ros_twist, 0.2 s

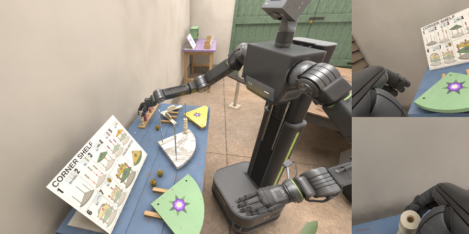R 677 -408 100, 49 17 -85, 34 -94 0, 18, tips 12 22 104, 20 50 105, 6 54 105, -8 35 49, -18 35 44. L 421 382 178, 35 -35 -87, -93 -7 -35, 81, tips 13 10 103, 18 -89 104, 3 -90 105, -11 -90 102, -24 -88 86. Base. Camera 728 619 729, -23 -80 -55, -95 30 -4

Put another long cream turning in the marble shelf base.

right_twist: {linear: {x: -0.006, y: 0.004, z: 0.100}, angular: {x: 0.00, y: 0.00, z: 0.00}}
right_gripper: {position: 0.003}
right_thumb: {thumb_x: 0.000, thumb_y: 0.000, thumb_z: 0.000}
right_index: {index_x: 0.000, index_y: 0.000, index_z: 0.000}
right_middle: {middle_x: 0.000, middle_y: 0.000, middle_z: 0.000}
right_ring: {ring_x: 0.000, ring_y: 0.000, ring_z: 0.000}
right_little: {little_x: 0.000, little_y: 0.000, little_z: 0.000}
left_twist: {linear: {x: 0.000, y: 0.000, z: 0.000}, angular: {x: 0.00, y: 0.00, z: 0.00}}
left_gripper: {position: 0.081}
left_thumb: {thumb_x: 0.000, thumb_y: 0.000, thumb_z: 0.000}
left_index: {index_x: 0.000, index_y: 0.000, index_z: 0.000}
left_middle: {middle_x: 0.000, middle_y: 0.000, middle_z: 0.000}
left_ring: {ring_x: 0.000, ring_y: 0.000, ring_z: 0.000}
left_little: {little_x: 0.000, little_y: 0.000, little_z: 0.000}
cmd_vel: {linear: {x: 0.000, y: 0.000}, angular: {z: 0.00}}
